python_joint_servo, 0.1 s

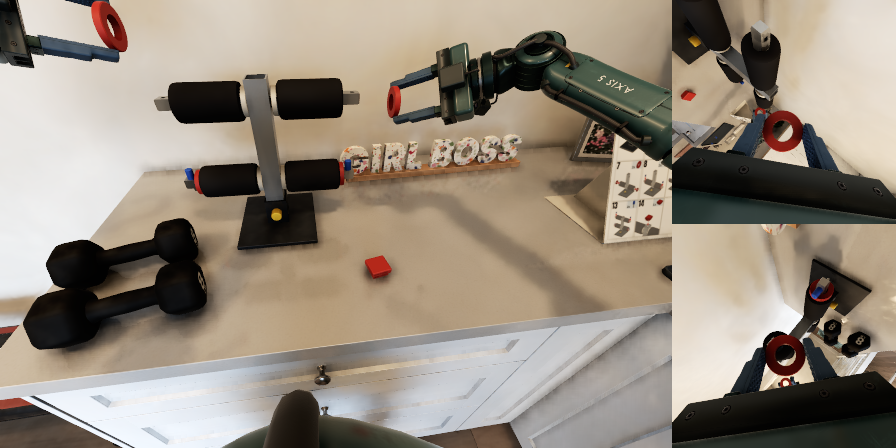R joints 94 50 -81 72 -41 52 71, 632 -191 288, 43 82 -37, -64 -1 -77, 52. L joints 87 53 -48 77 -62 66 83, 586 241 408, 51 -81 -29, 50 1 87, 52. Torso joints 420. Base. Head -7 40. Camera 114 -10 443, 76 -9 -64, -12 -99 0
right.servo_j([1.649, 0.873, -1.419, 1.254, -0.721, 0.913, 1.234])
right.gripper.move(0.052)
left.servo_j([1.524, 0.925, -0.832, 1.345, -1.080, 1.152, 1.443])
left.gripper.move(0.052)
torso.move(0.420)
base.move(0.000, 0.000, 0.000)
head.move(-0.120, 0.699)

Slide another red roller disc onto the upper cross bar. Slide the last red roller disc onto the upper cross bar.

right.servo_j([1.647, 0.863, -1.419, 1.244, -0.722, 0.911, 1.231])
right.gripper.move(0.042)
left.servo_j([1.516, 0.920, -0.830, 1.326, -1.076, 1.155, 1.421])
left.gripper.move(0.042)
